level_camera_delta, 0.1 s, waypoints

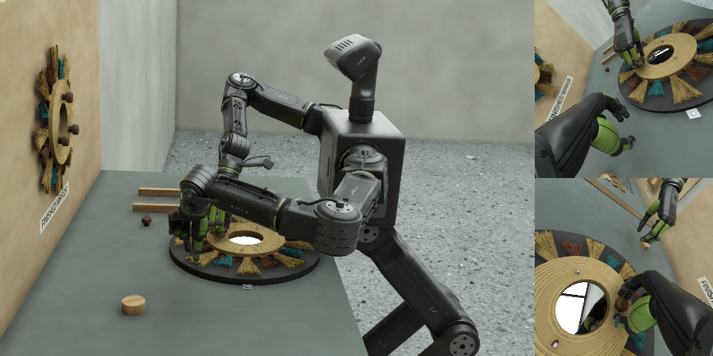R -78 679 1630, 0 100 1, -35 1 -94, 34, tips 15 23 124, 24 72 125, 6 72 125, -10 40 64, -21 39 59. L -130 637 1394, 0 100 0, 32 0 -95, 34, tips 15 -22 125, 24 -71 125, 6 -71 125, -10 -40 66, -21 -39 60. Base. Camera 1580, 2 31 95, 100 -6 0

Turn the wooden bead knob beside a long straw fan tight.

R498500500499444500501t500500500i500500500m500501500r500500502l500500501 L500500500500501501501t500500500i500501500m500500500r500500499l500500500 B499500500
